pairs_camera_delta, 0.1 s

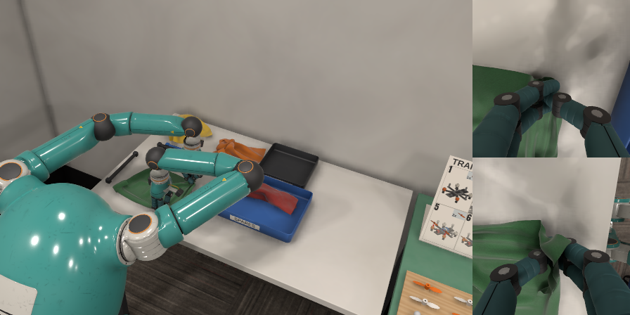R -246 174 1556, -1 73 68, -42 62 -66, 0, tips 0 -3 146, 12 1 146, -12 4 147. L -161 79 1672, -5 77 63, 91 29 -29, 0, tips 0 -3 142, 12 1 145, -12 1 145. Base. Camera 1163, 5 -77 -64

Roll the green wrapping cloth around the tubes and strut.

R: position x=+2 y=-2 z=+2 rotation rx=+1.1 ry=+0.3 rz=-0.2 grip=+1 thumb thumb_x=+0 thumb_y=+26 thumb_z=-17 index index_x=+0 index_y=-20 index_z=-11 middle middle_x=+0 middle_y=-22 middle_z=-12 | L: position x=+2 y=-6 z=+1 thumb thumb_x=+0 thumb_y=-19 thumb_z=-13 index index_x=+0 index_y=+17 index_z=-10 middle middle_x=+0 middle_y=+16 middle_z=-9 | base forward=+0 left=+0 turn_left=+0.0
